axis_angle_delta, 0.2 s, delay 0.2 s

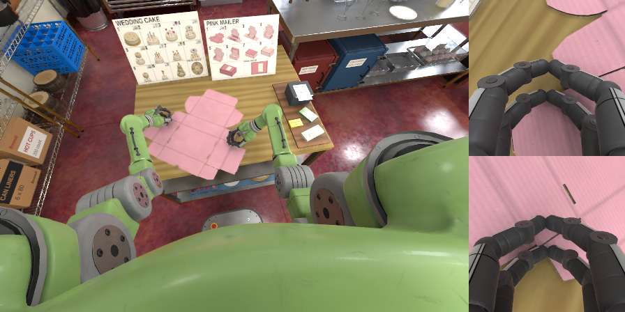R 503 -77 798, 6 67 -74, 85 35 39, 0, tips 18 -7 146, 18 6 146, -18 7 146, -18 -6 146. L 739 245 798, 69 -36 -63, -70 -56 -45, 0, tips 18 8 146, 18 -5 146, -18 -7 146, -18 6 145. Base. Camera 94 -11 1522, 41 -8 -91, -19 -98 0

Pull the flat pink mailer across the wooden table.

right position: -0.2 -0.3 0.0; rotation: -0.07 0.07 0.99 0.7; thumb: 0.0 0.2 -0.1; index: 0.0 -0.3 -0.2; middle: 0.0 -0.3 -0.1; ring: 0.0 0.3 -0.2
left position: -8.2 2.9 0.0; rotation: 0.12 0.23 -0.97 13.1; thumb: 0.0 0.3 0.1; index: 0.0 -0.2 0.1; middle: 0.0 -0.4 0.1; ring: 0.0 0.4 0.1
base: 0.0 0.0 0.0
